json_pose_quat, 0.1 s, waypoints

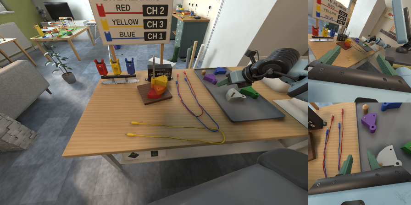R 547 -484 107, 61 -3 -79, -5 -100 -1, 43. L 318 323 328, 46 -88 -7, -86 -46 23, 110. Base. Head -15 46. Camera 219 -21 420, 67 -18 -72, -26 -97 0
{"right": {"position": [0.547, -0.484, 0.107], "rotation": [0.006, 0.947, -0.027, 0.321], "gripper": 0.043}, "left": {"position": [0.318, 0.323, 0.328], "rotation": [0.420, 0.665, -0.303, 0.538], "gripper": 0.110}, "base": [0.000, 0.000, 0.000], "head": [-0.264, 0.804]}

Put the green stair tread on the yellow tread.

{"right": {"position": [0.513, -0.598, 0.096], "rotation": [-0.002, 0.949, -0.002, 0.317]}, "head": [-0.267, 0.803]}
